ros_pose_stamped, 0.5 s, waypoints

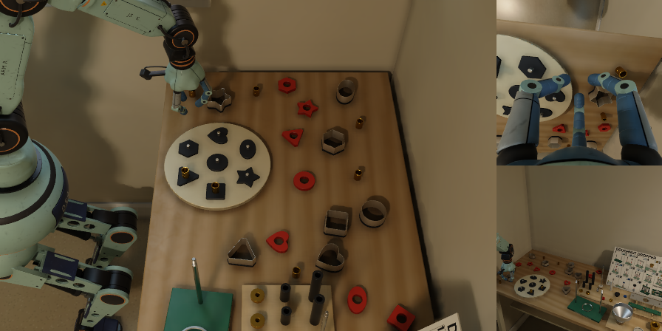R 370 142 879, 1 5 -100, 44 90 4, 32, tips 0 -24 146, 21 12 146, -20 12 146. Base. Camera 503 -876 1987, 1 60 -80, 100 -2 0
pose: {position: {x: 0.3697, y: 0.1422, z: 0.8787}, orientation: {x: -0.223, y: -0.974, z: -0.024, w: 0.002}}
gripper: {position: 0.0316}
thumb: {thumb_x: 0.0000, thumb_y: -0.0240, thumb_z: 0.1463}
index: {index_x: 0.0208, index_y: 0.0120, index_z: 0.1462}
middle: {middle_x: -0.0203, middle_y: 0.0116, middle_z: 0.1460}
base: {forward: 0.0000, left: 0.0000, turn_left: 0.000}

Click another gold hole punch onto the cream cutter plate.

pose: {position: {x: 0.3720, y: 0.2487, z: 0.8544}, orientation: {x: -0.164, y: -0.985, z: -0.044, w: 0.005}}
gripper: {position: 0.0314}
thumb: {thumb_x: 0.0000, thumb_y: -0.0239, thumb_z: 0.1463}
index: {index_x: 0.0211, index_y: 0.0114, index_z: 0.1461}
middle: {middle_x: -0.0201, middle_y: 0.0116, middle_z: 0.1460}
